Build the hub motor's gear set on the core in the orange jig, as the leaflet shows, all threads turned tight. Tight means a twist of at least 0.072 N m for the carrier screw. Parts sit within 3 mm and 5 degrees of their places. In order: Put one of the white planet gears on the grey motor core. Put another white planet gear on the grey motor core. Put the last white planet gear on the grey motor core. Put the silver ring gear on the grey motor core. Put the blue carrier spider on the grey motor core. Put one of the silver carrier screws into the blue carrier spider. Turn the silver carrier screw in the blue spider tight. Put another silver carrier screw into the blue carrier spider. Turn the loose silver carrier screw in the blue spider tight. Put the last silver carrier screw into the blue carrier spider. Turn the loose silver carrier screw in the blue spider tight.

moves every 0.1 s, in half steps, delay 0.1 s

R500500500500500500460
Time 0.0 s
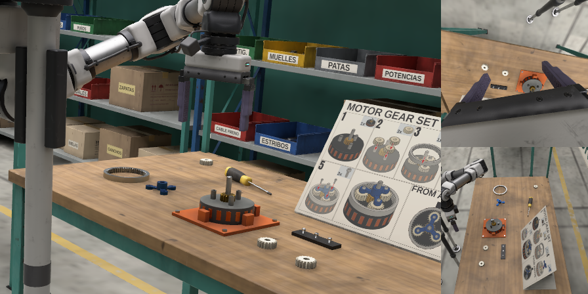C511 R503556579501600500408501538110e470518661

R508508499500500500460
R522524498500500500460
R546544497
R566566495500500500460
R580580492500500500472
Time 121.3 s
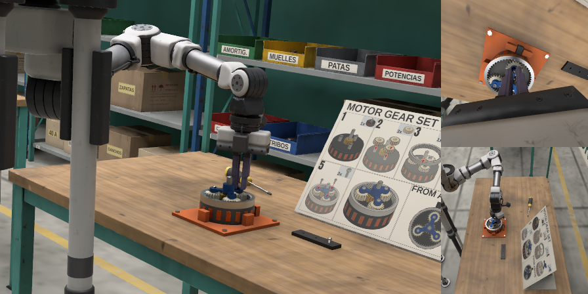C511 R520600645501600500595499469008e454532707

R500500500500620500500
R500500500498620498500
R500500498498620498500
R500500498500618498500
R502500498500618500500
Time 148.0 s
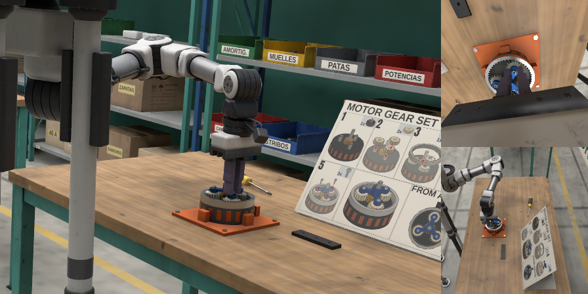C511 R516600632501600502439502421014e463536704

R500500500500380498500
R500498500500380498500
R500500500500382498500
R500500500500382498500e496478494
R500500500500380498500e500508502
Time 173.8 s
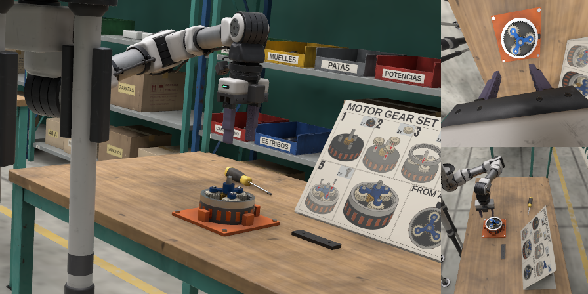C511 R517571628501600502566498575061e468532700

done
